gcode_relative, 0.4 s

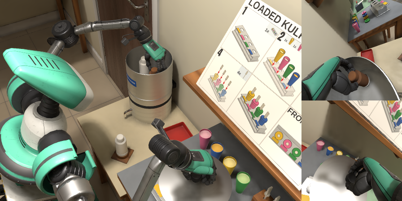R 456 -461 1024, 0 0 -100, 99 -16 0, 25, tips 15 26 124, 21 66 125, 4 66 125, -12 61 122, -28 63 109. L 635 132 894, -1 2 -100, -42 91 2, 32, tips 15 -23 125, 24 -70 125, 6 -70 125, -10 -41 64, -21 -39 58. Base. Camera 113 -866 1887, 31 61 -73, 88 -47 -2

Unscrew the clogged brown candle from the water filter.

T1 G91 G1 X0.0 Y0.0 Z0.0 A0.0 B0.0 C0.0 S10.0
T2 G91 G1 X0.4 Y0.4 Z1.0 A-0.7 B-0.3 C-28.9 S31.4
T2 M100 (ring) 0.0 -0.2 1.0
